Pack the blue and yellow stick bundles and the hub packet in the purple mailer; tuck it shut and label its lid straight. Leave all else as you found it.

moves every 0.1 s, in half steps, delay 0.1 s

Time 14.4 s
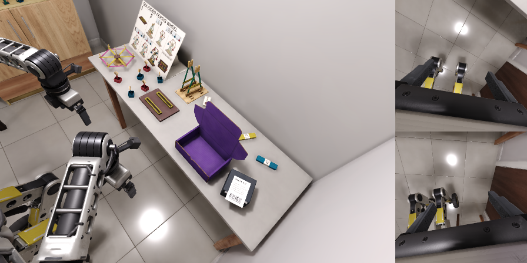C556 R459650300500600500584500446110e456601228 L410653360500600500584500446110e343609385

hold
R500496500 L500496500
R500484500e500484500 L500484500e500484500
R500470500e500470500 L500470500e500468500
R500458500e500460500 L500458500e500460500
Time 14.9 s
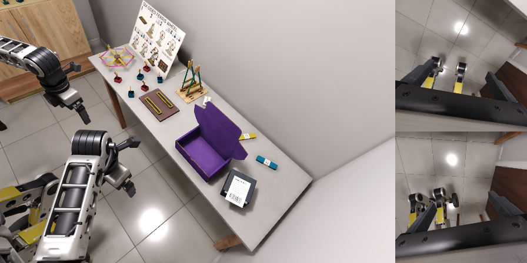C556 R459647300500600500584500446110e456599228 L410650360500600500584500446110e343608385

R500450500e499454501 L500450500e501456499
R500450500e499454501 L500450500e500454500
R500458500e500458500 L500458500e500458500
R500460500e500458500 L500460500e500460500
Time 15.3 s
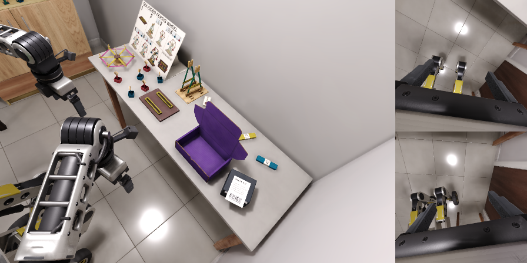C556 R459636300500600500584500446110e456587228 L410639360500600500584500446110e343596385

R500462500e500458500 L500460500e500460500
R500460500e500460500 L500460500e500458500
R500460500e500460500 L500462500e500460500
R500460500e500460500 L500460500e500460500
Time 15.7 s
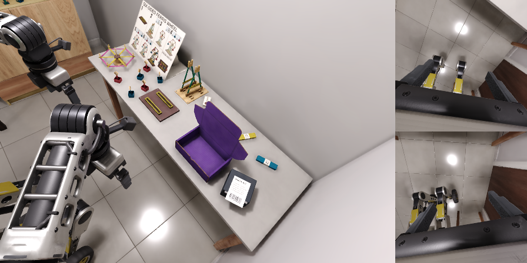C556 R459627300500600500584500446110e456578228 L410630360500600500584500446110e343587385

R500462500e500460500 L500460500e500460500
R500468500e501466499 L500468500e499464501
R500482500e503478500 L500482500e500476503
Re501492499
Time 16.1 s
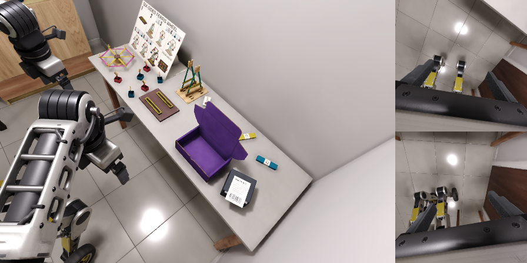C556 R459620300500600500584500446110e456571228 L410623360500600500584500446110e343579385

hold
hold
R500498500 L500498500
hold
R499506501505504506500 L495500510500504500500
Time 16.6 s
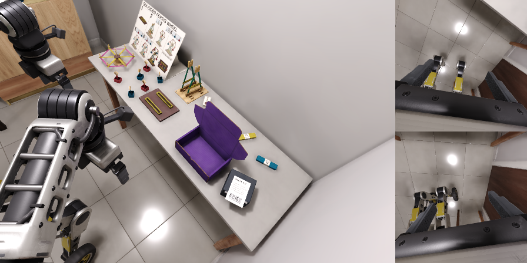C556 R459620300500600500584500446110e456571228 L410623360500600500584500446110e343579385

R495518507515508519500 L486498526501510501500
R485530525524508532500 L475498544503516500500
R468538551531506543500 L467498559503522500500
R456532564529500541500 L463498561503524500500
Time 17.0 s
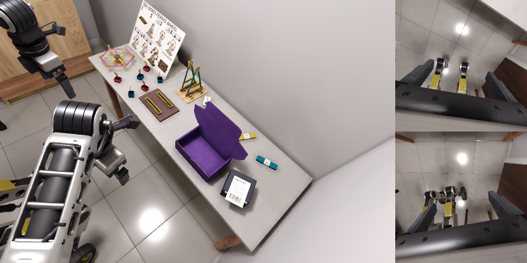C556 R456625304482597514580523444110e460587226 L406623367500600501579501439110e337580389

R452518563523492531500e531606543 L466498549501520501500
R452512560516488523500e531624564 L470498541501518501500
R447508567513484520500e524610583 L468500542501518501500
R427500580509476519500 L459500550501522501500
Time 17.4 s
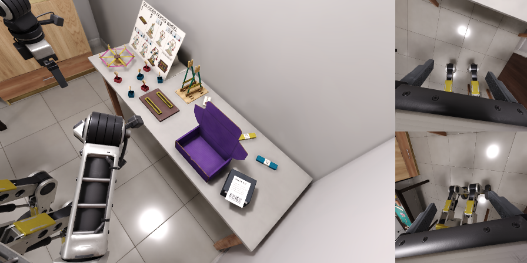C556 R447629316461588526574547452110e464605234 L399622377500600502570502428110e330581392

R412494588506470513500 L451498556501526501500
R410492582500466500500 L445500558500528503500
R419492568495468488500e505498636 L442500555499528501500e440504514
R442494552488474475500e505458612 L441502551499528501500e437504511
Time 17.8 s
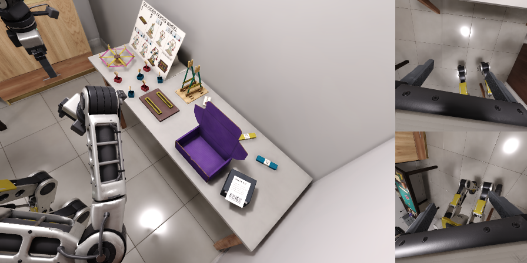C556 R427628336449585517580553473110e467621271 L387622390499600503552503415110e316583397

R471496537485482462500e503436592 L437502547499530501500
R512494525485494451500e504418564 L434502544497530500500
R545488513488504446500e504410537 L437504538497528500500
R563478504491512451500e505414512 L449504530497524500500
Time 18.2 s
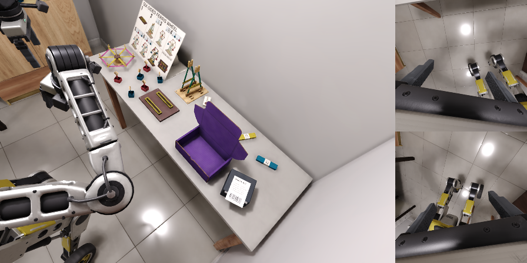C556 R423628343472596504593528478110e468609284 L375623399500600501535501406110e305585398

R561476499495514462500e503432497 L462502521499518499500
R537486496498508480500e502466493 L481500509
L496500501500502500500
hold
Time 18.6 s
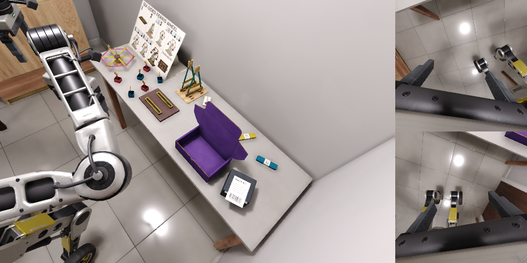C556 R434623343500600500595500470110e469595285 L366623404501600500522500402110e296586398

hold
hold
hold
B501500497
B505500489
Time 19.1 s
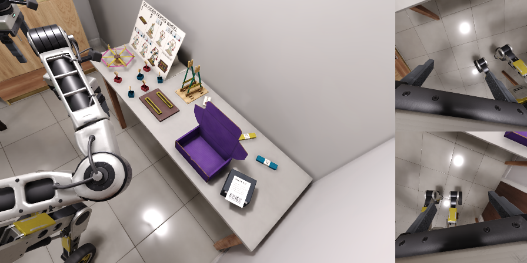C556 R434624343500600500595500470110e469595285 L366624404500600500522500402110e297586398

B510500478
R503500500 B514500468
L503500500 B518499459
B522499451
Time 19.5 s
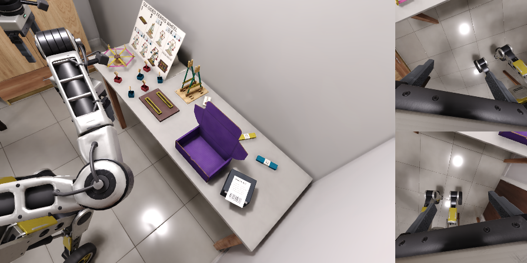C556 R440624341500600500593500464110e471595281 L376624406500600500516500401110e306586404

L503500500 B525499443
B528498436
B530498431
R501500499 B532498427
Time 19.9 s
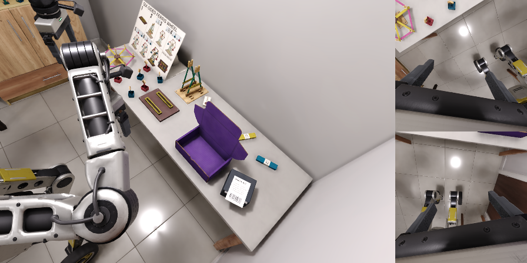C556 R455623332500600500586500449110e475595267 L403624407500600500499500400110e334586417

B533498424
B534497422
L501500499 B534497421
B534497422
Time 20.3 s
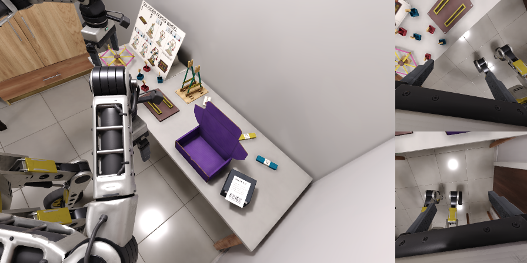C556 R472623316500600500572500430110e476595249 L439624401500600500475500403110e374586427

B533498425
B531498429
B529498433
R499500499 B527499439
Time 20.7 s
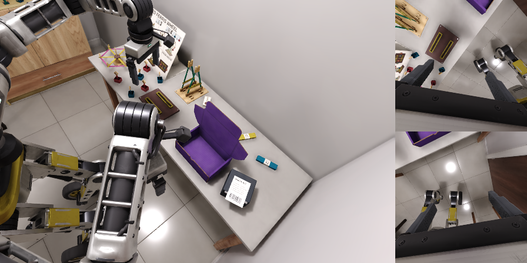C556 R486623294500600500551500414110e473595226 L477624385500600500451500413110e425586426

B523499446
B520499455
L499498501 B516499464
R501500501 B512500473
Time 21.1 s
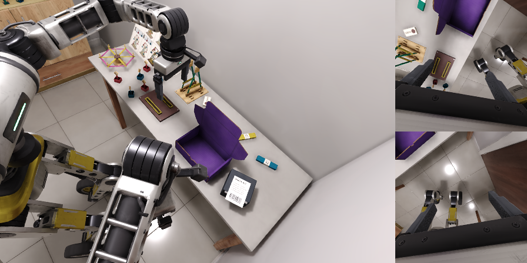C556 R492623281500600500539500408110e469595217 L495624372500600500439500421110e445586421

L497500503500500500500 B507500483
R500500503 L497500503 B503500493
B506500505
B515500519
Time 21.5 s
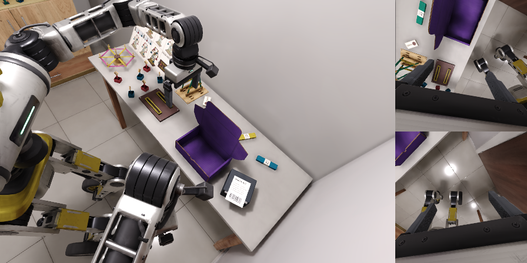C556 R494623275500600500533500406110e468595213 L502624366500600500435500424110e455586418

B526501534
R503502503 L503502503 B536502547
B545502557
B551503565
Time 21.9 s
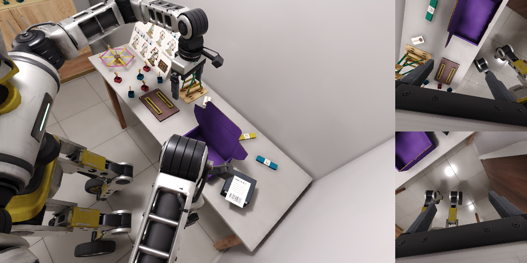C556 R507623287500600500542500409110e487595222 L506623378500600500442500418110e455586425

B554503570
B555504571
L499500501 B554504570
B550503565
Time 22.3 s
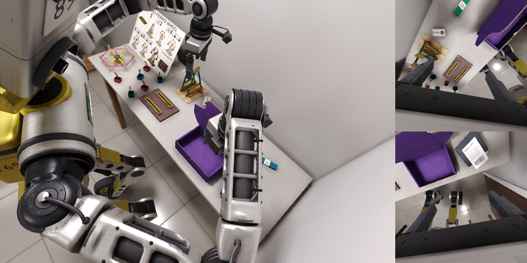C556 R536624320500600500562500422110e536595257 L514623408500600500463500407110e452586444

B544502557
R499498499 B536502547
B526501535
B515501521
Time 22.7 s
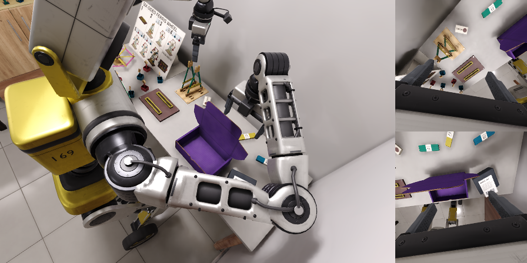C556 R550624344500600500573500432110e556595277 L515624429500600500478500403110e449586453

L499498496
R499498496 L502498496
hold
hold
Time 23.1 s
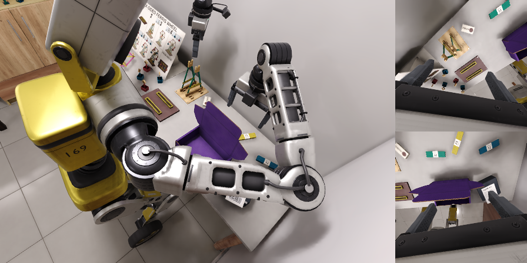C556 R552623350500600500576500435110e561595284 L514624433500600500481500402110e448586455

hold
hold
R516520499500514500495e498492486
R533540497500530500486e495488477
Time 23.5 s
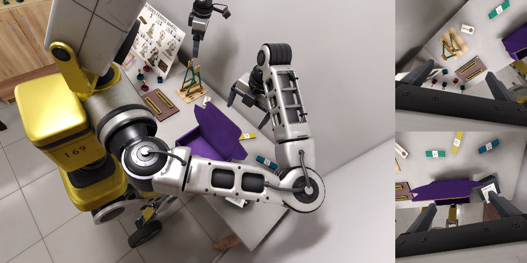C556 R553624350500600500575500434109e561594282 L514623433500600500481500402110e448586455

R548556494500544500500e497504479
R558568496500552500491e498522486
R561576496500554500500
R561576496500556500491
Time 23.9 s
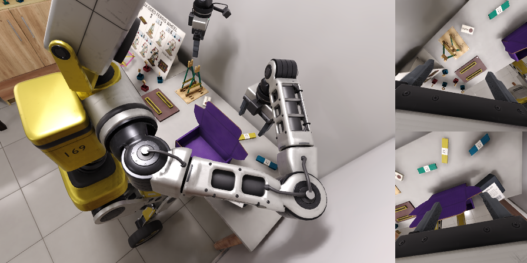C556 R564637349499600500548500412087e560598279 L514624433500600500481500402110e448586455

R561572496501556499500
R561574493501556499491
R561576493500556500500
R561574496499554499491
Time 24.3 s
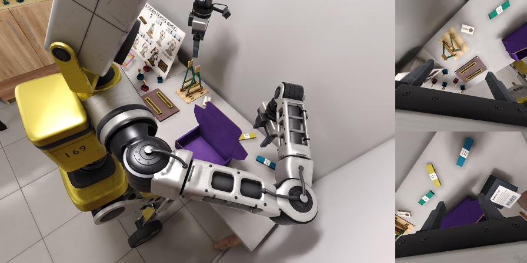C556 R576652348499600500512500401069e560603278 L514623433500600500481500402110e448586455

R561574496500554497500
R560574497501554499493
R554574497501550499500e499522520
R544572498499540499500
